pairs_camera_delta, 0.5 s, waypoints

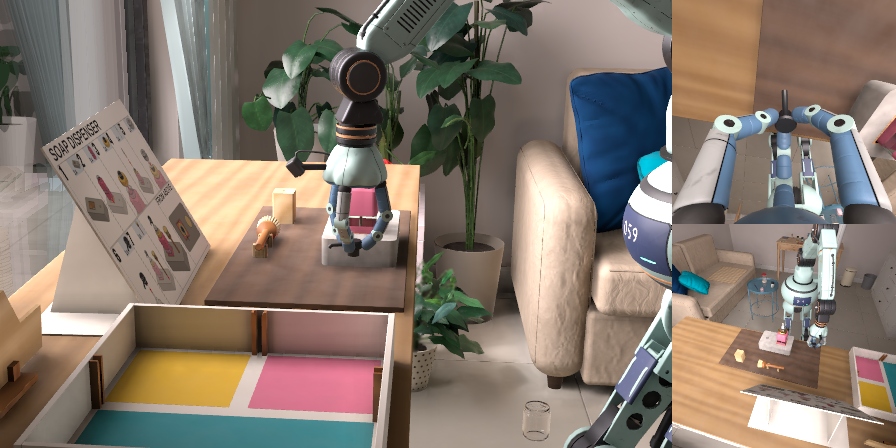R 26 26 1551, -2 96 27, 39 -24 89, 20, tips 0 -16 146, 16 9 146, -16 9 146. Base. Camera 537, 1 -96 -27

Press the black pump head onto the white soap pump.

position x=+5 y=-66 z=+40 rotation rx=+1.1 ry=-46.6 rz=-12.8 grip=-15 thumb thumb_x=+0 thumb_y=+14 thumb_z=-7 index index_x=-18 index_y=-10 index_z=-11 middle middle_x=+18 middle_y=-10 middle_z=-11 | base forward=+0 left=+0 turn_left=+0.0
